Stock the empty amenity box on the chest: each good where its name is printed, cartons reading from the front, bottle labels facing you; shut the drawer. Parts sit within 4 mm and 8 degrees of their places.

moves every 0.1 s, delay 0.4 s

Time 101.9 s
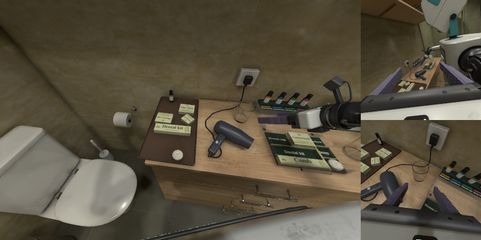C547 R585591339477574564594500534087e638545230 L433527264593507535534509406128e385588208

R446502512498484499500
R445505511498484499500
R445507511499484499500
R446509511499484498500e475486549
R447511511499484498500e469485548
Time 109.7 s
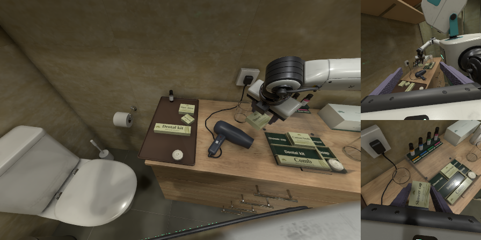C547 R585589336543583535552509415063e621518280 L433527264593507535534509406128e385588208

R535526491500522500500
R527521493501517499500
R519515495501512499500
R510508497500506500500
R503503499500502500500
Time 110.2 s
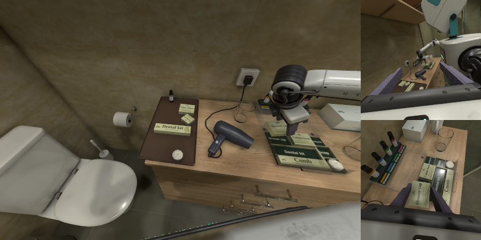C547 R611601330555583507498510400063e626526275 L433527264593507535534509406128e385588208

hold
R499499500
R499501500
R498509501500499501500
R497518501e500508502
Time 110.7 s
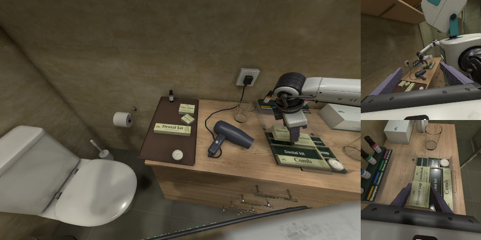C547 R616606328556583501486510401063e627528275 L433527264593507535534509406128e385588208

R498517500e500510502
R500512500
R500507500
R500504500
R500502501
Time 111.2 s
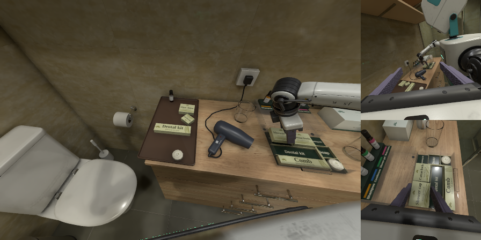C547 R615610328556583501487510401063e627529276 L433527264593507535534509406128e385588208

hold
hold
hold
R500500500500500500505
hold
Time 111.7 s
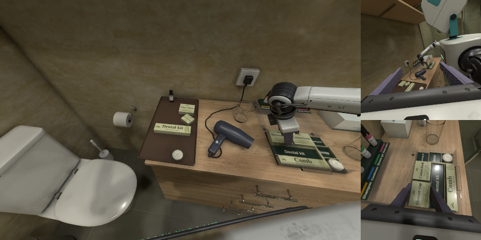C547 R615613329556583501487510401063e626531277 L433527264593507535534509406128e384588208

hold
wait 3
R499488500500499500500
R496478500500497501500
R485476501500489501500
R474478504499481501500
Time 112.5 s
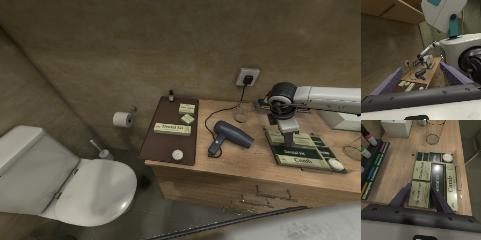C547 R615613329556583501487510401068e626531277 L433527264593507535534509406128e384588208

R466481505499475501500
R462483506499472501500
R461484505499471501500
R460485505498471501500
R460486505498471501500e498491502
